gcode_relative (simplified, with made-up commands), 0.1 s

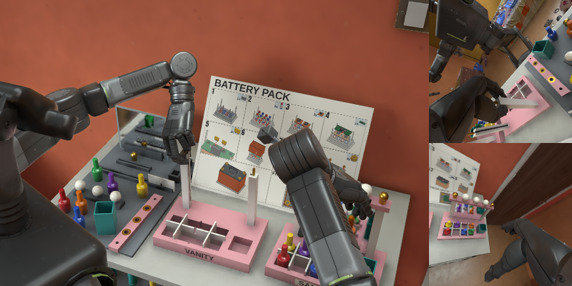R 459 -292 343, -1 0 -100, 96 -26 0, 96, tips 15 -12 123, 21 106 124, 4 106 125, -13 107 122, -28 104 102. L 535 164 204, 11 -30 -95, 94 34 1, 14, tips 15 -33 125, 24 -62 125, 6 -62 125, -10 -42 56, -22 -42 51. Camera -201 -626 1039, 59 55 -59, 68 -73 -1

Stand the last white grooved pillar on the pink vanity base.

T2 G91 G1 X0.3 Y0.0 Z-2.2 A0.0 B0.0 C0.0 S0.3
